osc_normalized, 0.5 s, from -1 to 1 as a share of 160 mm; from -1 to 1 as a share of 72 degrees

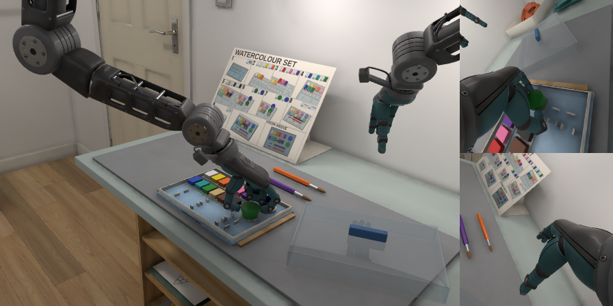R 286 -309 179, -1 0 -100, 99 14 -1, 96, tips 15 -12 123, 21 106 124, 4 106 125, -13 107 122. L 122 -67 26, 0 1 -100, -28 96 1, 26, tips 17 -19 106, 17 -75 106, 6 -45 63, -10 -43 56. Base. Camera -618 -257 507, 87 28 -41, 32 -95 3

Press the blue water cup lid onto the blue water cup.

[0.000, 0.000, 0.000, 0.000, 0.000, 0.000, -1.00, 0.000, 0.000, 0.000, 0.000, 0.000, 0.000, 0.000, 0.000, 0.000, 0.000, 0.000, 0.000, 0.318, 0.137, 0.168, 0.000, -0.001, -0.043, 0.36, 0.001, 0.007, 0.007, -0.003, -0.011, 0.005, 0.000, 0.009, 0.045, 0.000, 0.013, 0.045, 0.000, 0.000, 0.000]
